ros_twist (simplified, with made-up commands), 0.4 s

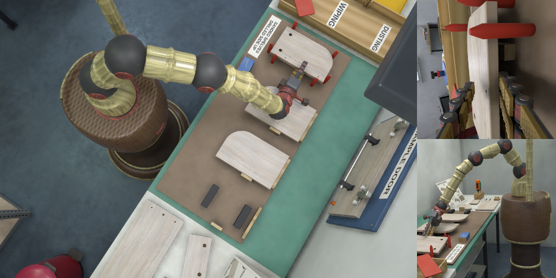R 601 517 71, 4 90 -44, -2 -44 -90, 34. Base. Camera 534 -159 1417, -9 16 -98, 87 49 0

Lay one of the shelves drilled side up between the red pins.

twist: {linear: {x: -0.003, y: 0.006, z: -0.004}, angular: {x: -0.63, y: 0.02, z: 0.00}}
gripper: {position: 0.042}
cmd_vel: {linear: {x: 0.000, y: 0.000}, angular: {z: 0.000}}
